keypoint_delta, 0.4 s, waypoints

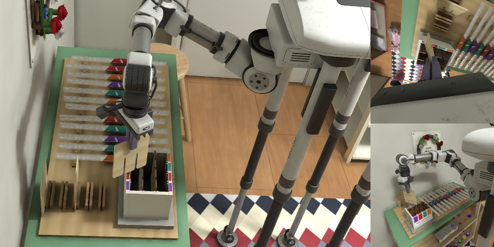R 0 1087 1045, 0 100 0, -56 0 83, 2. Base. Camera 1366, 9 69 72, 99 -13 0

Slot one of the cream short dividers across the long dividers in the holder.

R552502491491499501513499499 B500500500
